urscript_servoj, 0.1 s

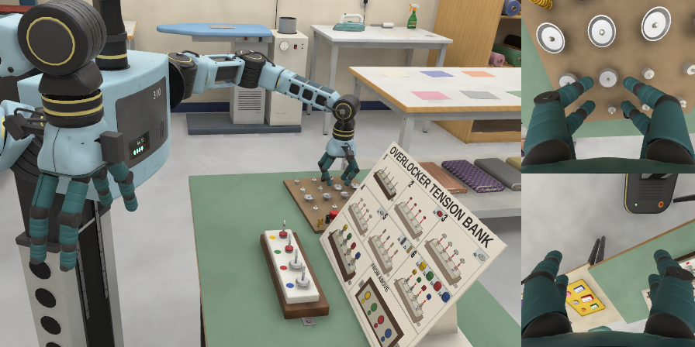R joints 47 128 -18 123 -49 102 106, 260 -396 349, 0 0 -100, 0 100 0, 112, tips 19 -66 131, 19 66 131, -19 66 131, -19 -66 131. L joints 77 73 -91 80 -91 76 -150, 470 480 40, 0 0 -100, -92 -39 0, 36, tips 19 26 131, 19 -26 131, -19 -26 131, -19 26 131. Torso joints 730. Base. Camera 578 -807 660, -23 87 -44, 96 28 5
servoj([0.8192, 2.2387, -0.3228, 2.1536, -0.8560, 1.7761, 1.8475]) # right
rq_move(0) # right
set_thumb([0.019, -0.066, 0.131]) # right
set_index([0.019, 0.066, 0.131]) # right
set_middle([-0.019, 0.066, 0.131]) # right
set_ring([-0.019, -0.066, 0.131]) # right
servoj([1.3428, 1.2786, -1.5848, 1.4028, -1.5956, 1.3319, -2.6120]) # left
rq_move(172) # left
set_thumb([0.019, 0.026, 0.131]) # left
set_index([0.019, -0.026, 0.131]) # left
set_middle([-0.019, -0.026, 0.131]) # left
set_ring([-0.019, 0.026, 0.131]) # left
set_torso([0.730])
set_base([0.000, 0.000, 0.0000])

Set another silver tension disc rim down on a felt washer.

servoj([1.3208, 1.2690, -1.5922, 1.3885, -1.5960, 1.3009, -2.6158]) # left
rq_move(193) # left
set_thumb([0.019, 0.021, 0.131]) # left
set_index([0.019, -0.021, 0.131]) # left
set_middle([-0.019, -0.021, 0.131]) # left
set_ring([-0.019, 0.021, 0.131]) # left
